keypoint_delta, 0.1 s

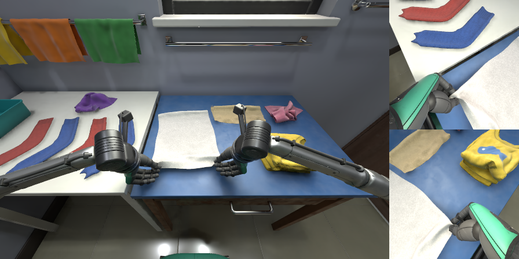R 80 426 262, -65 74 16, 75 61 24, 0, tips 17 48 123, 21 56 127, 3 43 124, -12 47 122, -28 49 110. L -129 427 241, 61 74 27, 79 -61 -11, 0, tips 14 -43 124, 22 -53 126, 3 -46 124, -12 -47 122, -28 -49 109. Base. Head 0 33. Camera 1219, 0 71 70, 100 0 0

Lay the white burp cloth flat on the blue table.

R501505490499500495506506496t503532481i497472487m502494496r500501500 L501505490498503496498503495t506464479i497526488m502507496r500499500l500500500
